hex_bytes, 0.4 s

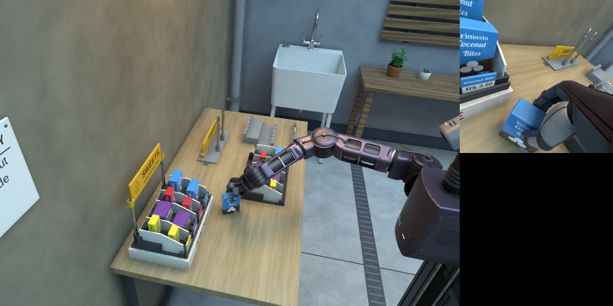R 40 890 949, -23 97 -7, -27 0 96, 25, tips 13 19 104, 19 56 105, 6 56 105, -8 34 53, -17 33 48. Base. Camera 965, 2 58 81, 100 -4 0

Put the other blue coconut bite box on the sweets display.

8117F37B88127FE7C9DFE80180E7F58007EF7F77FC7F17F78017FF7EE7FB8007EB800800800
